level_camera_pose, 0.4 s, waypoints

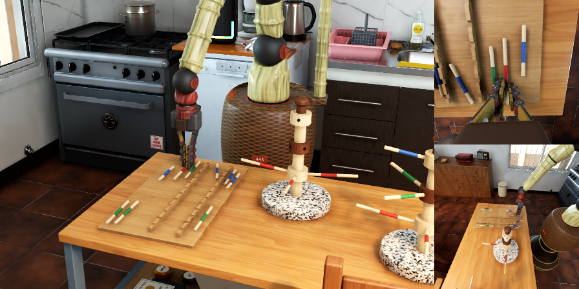R -98 766 1711, 0 100 -1, -94 1 34, 8. Base. Camera 795, 0 38 92, 100 0 0
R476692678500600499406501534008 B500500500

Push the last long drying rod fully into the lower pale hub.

R477684678500600499406500534005
